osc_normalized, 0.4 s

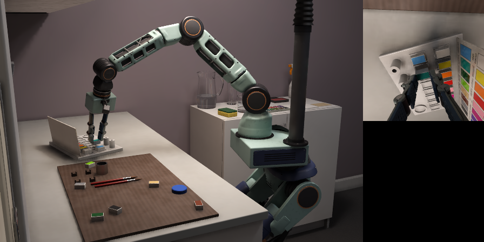R 647 -50 66, 18 -30 -94, 86 52 0, 29. Base. Camera 534 1446 482, -14 -96 -24, -99 15 -1

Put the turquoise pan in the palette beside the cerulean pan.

[-0.003, 0.003, -0.086, 0.012, 0.003, 0.002, 0.73, 0.000, 0.000, 0.000]
